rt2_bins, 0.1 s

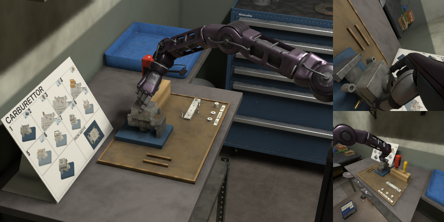R 52 -739 1033, 3 -35 -94, 100 9 0, 40, tips 13 5 105, 13 77 107, 6 37 53, -9 35 47, -18 35 43. Base. Camera 1495 -35 2002, -78 -34 -53, -40 91 1

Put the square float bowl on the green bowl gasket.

0 128 128 128 128 128 128 177 128 128 128 128 128 128 128 128 128 128 128 128 128 128 128 128 128 128
